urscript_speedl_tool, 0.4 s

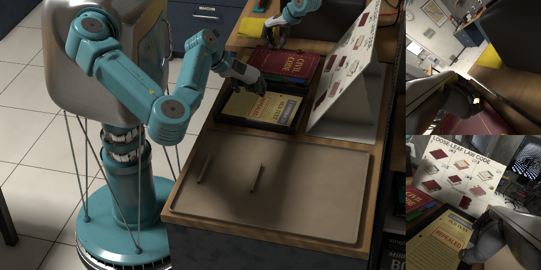R 76 1040 1470, 12 94 31, 93 0 -36, 37, tips 15 11 124, 15 82 126, 6 43 74. L 181 1097 1803, -1 100 0, 83 1 -55, 10, tips 16 -35 124, 24 -61 125, 6 -60 124. Base. Camera 1143, -3 63 78, 100 5 0

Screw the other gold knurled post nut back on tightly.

speedl(in_tool([0.000, 0.000, 0.000, 0.00, 0.00, 0.00]), a=5) # right
rq_move(158) # right
set_thumb([0.000, 0.000, 0.000]) # right
set_index([0.000, 0.000, 0.000]) # right
set_middle([0.000, 0.000, 0.000]) # right
speedl(in_tool([0.000, -0.003, 0.001, 0.01, 0.00, -1.98]), a=5) # left
rq_move(216) # left
set_thumb([0.002, 0.022, 0.005]) # left
set_index([0.002, -0.010, 0.003]) # left
set_middle([0.000, -0.011, 0.003]) # left
set_base([0.000, 0.000, 0.000])
